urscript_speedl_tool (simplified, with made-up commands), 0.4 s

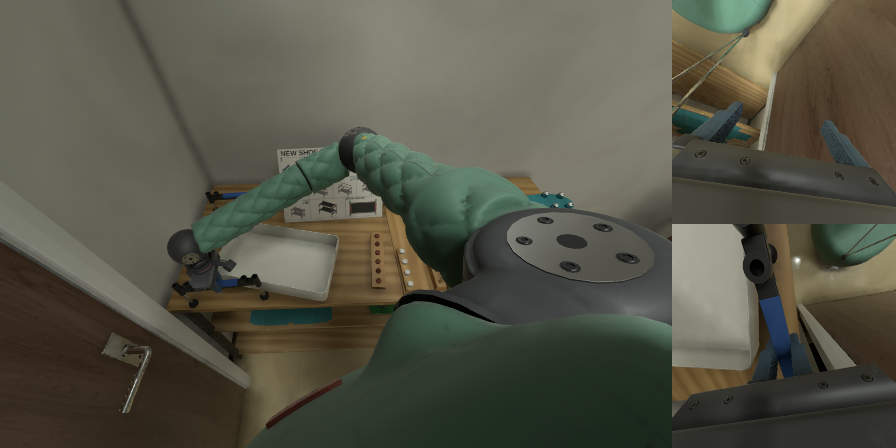R -363 744 375, 3 100 0, 11 0 -99, 18. L -295 957 -184, -25 87 42, -90 -5 -44, 110. Base. Head -38 50. Camera 1653, 0 77 64, 100 0 0

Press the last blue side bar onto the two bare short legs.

right: speedl(in_tool([-0.001, 0.000, 0.017, 0.00, 0.00, 0.00]), a=5)
right: rq_move(254)
left: speedl(in_tool([0.000, 0.000, 0.000, 0.00, 0.00, 0.00]), a=5)
left: rq_move(0)
set_base([0.000, 0.000, 0.000])
set_head([0.00, 0.00])
